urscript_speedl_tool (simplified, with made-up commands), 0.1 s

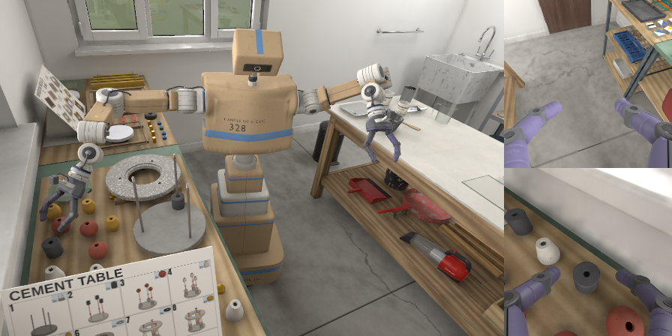R -552 726 650, -35 65 -68, -89 0 46, 64, tips 0 -40 146, 0 40 146. L 492 528 840, 12 64 -76, -99 0 -16, 60, tips 0 38 146, 0 -38 146. Base. Camera 1634, 5 59 81, 100 -8 0

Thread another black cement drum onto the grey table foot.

right: speedl(in_tool([-0.031, 0.006, 0.052, -0.10, 0.05, 0.01]), a=5)
right: rq_move(126)
right: set_thumb([0.000, 0.000, 0.000])
right: set_index([0.000, 0.000, 0.000])
left: speedl(in_tool([0.000, -0.002, 0.004, 0.00, 0.00, 0.00]), a=5)
left: rq_move(133)
left: set_thumb([0.000, 0.000, 0.000])
left: set_index([0.000, 0.000, 0.000])
set_base([0.000, 0.000, 0.00])
